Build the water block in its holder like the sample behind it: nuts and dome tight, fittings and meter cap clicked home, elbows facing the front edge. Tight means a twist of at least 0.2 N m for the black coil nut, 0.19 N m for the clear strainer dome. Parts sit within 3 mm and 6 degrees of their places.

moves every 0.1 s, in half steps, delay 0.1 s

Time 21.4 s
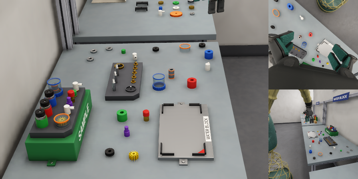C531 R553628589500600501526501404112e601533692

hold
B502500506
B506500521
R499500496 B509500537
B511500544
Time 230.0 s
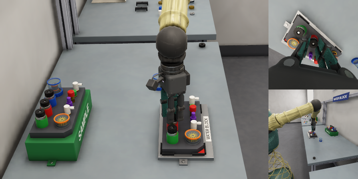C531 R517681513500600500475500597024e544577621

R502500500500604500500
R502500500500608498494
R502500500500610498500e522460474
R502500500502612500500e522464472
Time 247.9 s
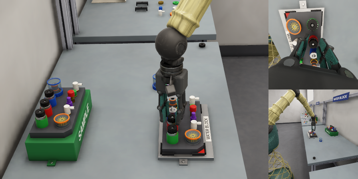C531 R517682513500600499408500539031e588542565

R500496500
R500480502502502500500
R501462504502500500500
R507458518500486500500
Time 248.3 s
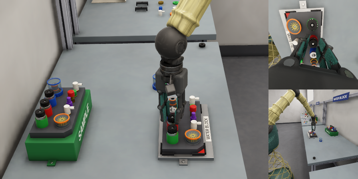C531 R517679513500600500408500540031e590539565

R513466539500470500500
R519478571500446500500
R528488597500422500500e476456609
R533494613500410500500e470460631
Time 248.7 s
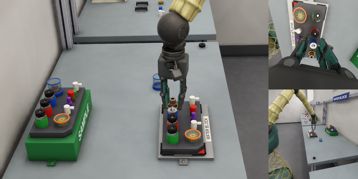C531 R520673524499600500400499510031e588530581

R534498615500406498500e471468635
R536502615500406498500e475478638
R534502615500406500500e478484640
R534504617500406500500e482492641
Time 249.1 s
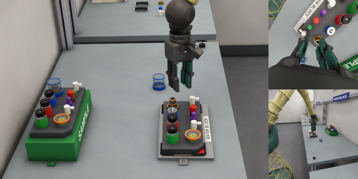C531 R527672550499600499418499442031e583525611

R534504617502406500514e486498642
R534508617502406500500
R534508617502406500500
R534508617502406498500e504524654
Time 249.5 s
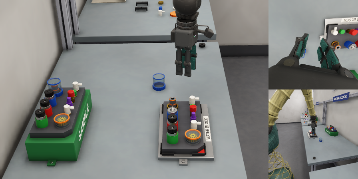C531 R534674576499600499476499403045e581525643

R534508617502406498500e509534661
R533510619502406500500e519540659
R534512617502404500500e528546656
R534512617502406500500e541554655
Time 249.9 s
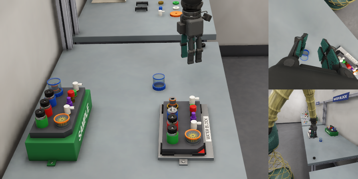C531 R542676601499600499546500411045e585534679

R532512616502406500500e552558651
R532512616502408500500e561562643
R531512612502412500500e570562630
R524512586502430500500
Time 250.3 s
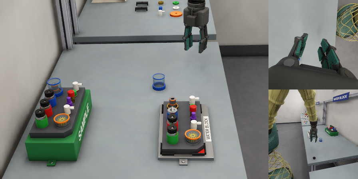C531 R549679627500600499593500463045e599548712

R517508558504452501500e540494524
R512506543504464501500e526428452
R513504539504468499500e518402418
R515502538504468501500e516416422
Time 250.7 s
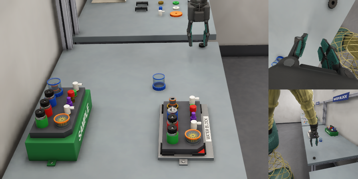C531 R552681640500600499600500500045e606539708

R516504544502464500500e515434436
R516508562500452500500e518442438
R517514579500442500500e517450444
R519516579500438500500e514464458
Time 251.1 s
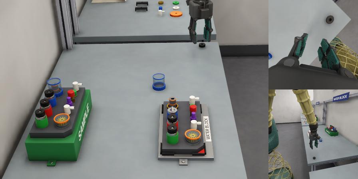C531 R556683654500600499593500537045e610526695

R522514574502438500500e508476471
R520516563502446502500e502486480
R513516545502462500500e493492482
R507518526502478500500e484498480
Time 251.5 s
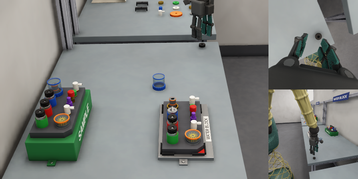C531 R560686667499600499574501568045e611523691

R502514509e480498478
R502508500e480496476
R502504498e482494476
Re489496482
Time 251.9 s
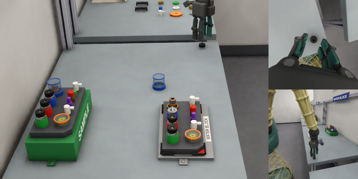C531 R560689669499600500569500572045e607522687

hold
R500500500
hold
hold
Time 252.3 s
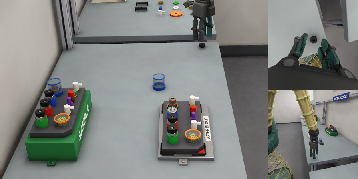C531 R560689669499600500569500572045e606522686

R500506500500500500493
R502516500
R502526502
R500532500
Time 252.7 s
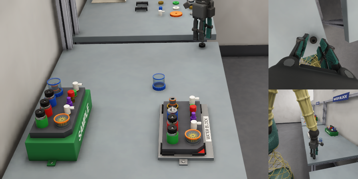C531 R560692670499600500569500572038e603524685

R500530500
R500522498
R500512498
R502506500500498500481
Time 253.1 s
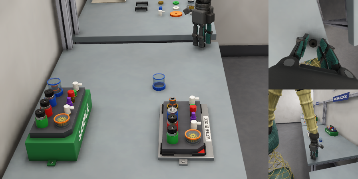C531 R560698670500600500569500572038e596527682

hold
R500500500500498500500
hold
R500498498
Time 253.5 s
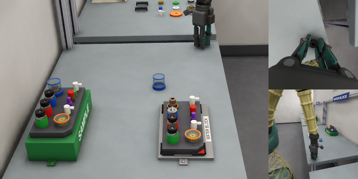C531 R560698670500600500568500573024e596527683

R500498498500500500494
hold
R499496496
R495482483500498500500
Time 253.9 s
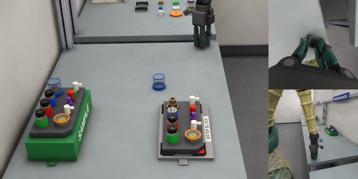C531 R560698670500600500568500573024e597527683

R489468463500494500500
R480462427500490500500
R472462395500486500500
R465466379500482500500e483484440
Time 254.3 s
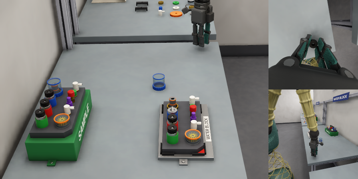C531 R557691658500600500564500577024e598522676

R464470375498482500500e478492445
R464472375498484500500
R464474375498484500500
R462476374498482500500
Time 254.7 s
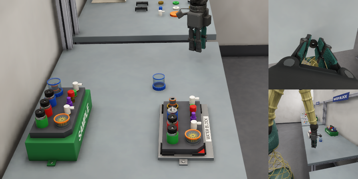C531 R549685631500600501554499584024e592521661

R462478374498482500500
R462480372498482500500
R460480372498482502500
R460480372498484502500
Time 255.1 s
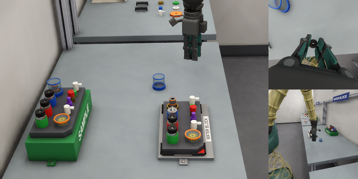C531 R541680603500600501541499591024e585523649

R462482372498484500500
R462484372498482500500
R460486372498482502500
R460486372498482502500
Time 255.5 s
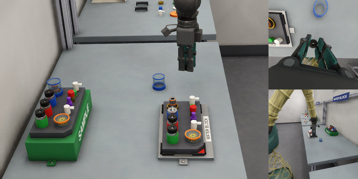C531 R533676575500600501529499596024e578527635

R460486372498482502500
R460488372498482500500
R460492372498484500500
R464498383498484502500
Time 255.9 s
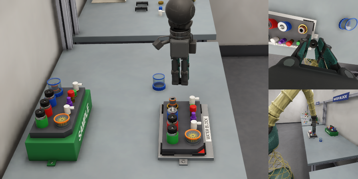C531 R523673544501600501515499599024e570535619

R469502398498486502500
R478506426498490502500
R485510454498494502500
R492510480
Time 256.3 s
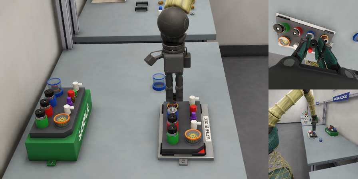C531 R519674528500600500507500600024e566542608

R497508495
R500506500500500500500
hold
R500502500
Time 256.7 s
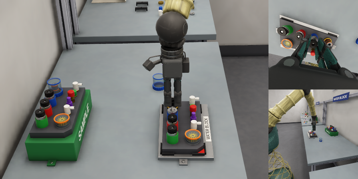C531 R518676526500600500506500600024e565543607

hold
hold
hold
R500504502
R498508502500502500500
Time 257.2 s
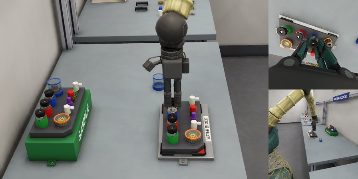C531 R518676526500600500506500600024e565543607

R498512502500516500500
R500514500500534500500
R502512500500562500500
R502510500502588500500
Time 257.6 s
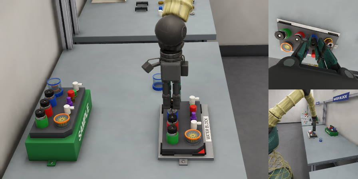C531 R518679527500600500525500597024e567543603

R500506500502602500500
R500506500502608500500e547478428
R500506502502610500500
R500506502502610498500
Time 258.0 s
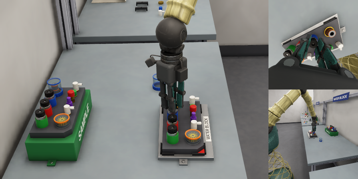C531 R518680526500600499591501542024e576538589

R500506502502610498500
R500506502502610498500
R497506504502610498500e551500418
R497506504504610499500
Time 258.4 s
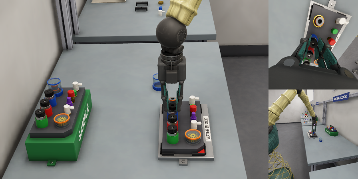C531 R518680526500600498596499471024e586536574

R497506504504610499500
R497506504504610501500e542512433
R497506504502604500500e522510463
R497506504502596500500e507506485
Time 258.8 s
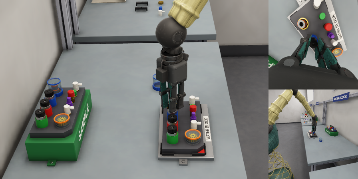C531 R518680526500600499544499410024e594537562

R497506504502592500500e504506491
R497506504502592500500e498504498
R497506504502592500500e496504499
R497506504500590498500e496504497
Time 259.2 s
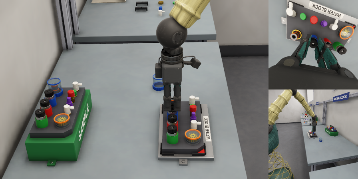C531 R518680526500600499475499403024e595537562

R497506504500590498500e499504496
R497506504502592500500e496502501
R497506504502592500500e496502501
R497506504502592500500e499504496
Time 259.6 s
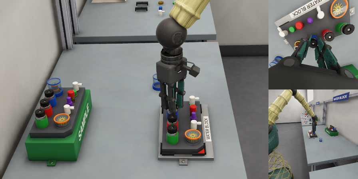C531 R518680526500600499419499442024e595537562

R497506504502592500500e502506492
R497506504500592500500e496504499
R497506504500590500500e498502500
R497506505500590498500e499504496
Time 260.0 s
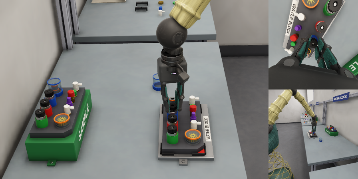C531 R518680526500600499400500507024e595537561

R497506504500592498500e496504501
R497506504502592500500e495502503
R497506504502580500500e495502503
R497506504500546500500
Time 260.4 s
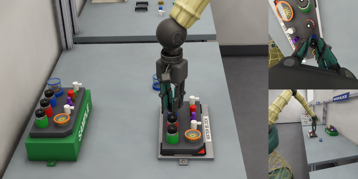C531 R518680526500600500427500568023e595538562

hold
hold
R499502504502454500510
R499500504502406500506e460492557
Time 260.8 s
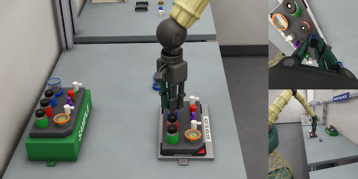C531 R518680526500600500434500575023e594537563

R499500504500388500500
R500498502498388500500
R502500498500390500500
R502500498500390500500e451506570
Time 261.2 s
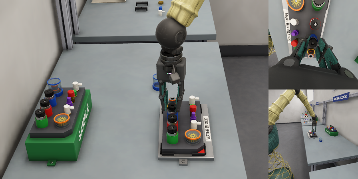C531 R518680527500600500400500503030e584536578

R500500498500390500500
R500498500498390500500
R500500500500392500500e451518572
R500500498500392500500
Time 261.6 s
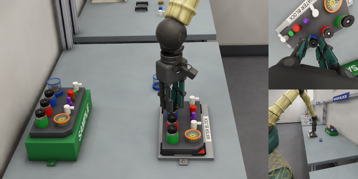C531 R518680527500600500431500428030e573539593

R500500498500390500500
R502500500498390500500e457530565
R502500500498392500500
R500500500500392500500e457538561
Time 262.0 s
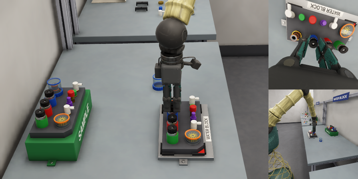C531 R518680527500600500507500400030e564545607

R500500498500392500500
R500500498498392500500
R500500498498390502500e468544551
R502500500500390502500
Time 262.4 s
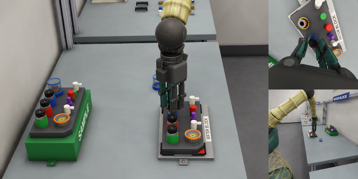C531 R518680527500600500578500437030e556554618

R502500500500392500500e471544543
R500500498500392500500
R500500500500390502500e475544536
R500500500498390502500
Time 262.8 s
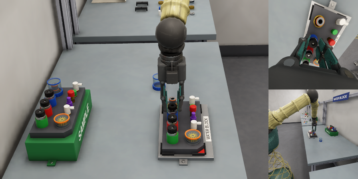C531 R518680527500600500599500515030e550564627

R502500500500390500500
R500500500500392500500e483538525
R500500498500394500500
R500500500500394500500e485536524
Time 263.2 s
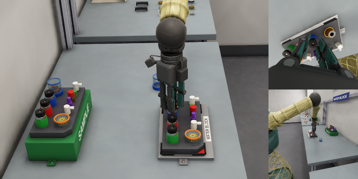C531 R518680527500600500556500583030e546572632

R502500500500394502500
R500500498498402502489e488532518
R500498498500468500500
R500500500500550498500e504488493
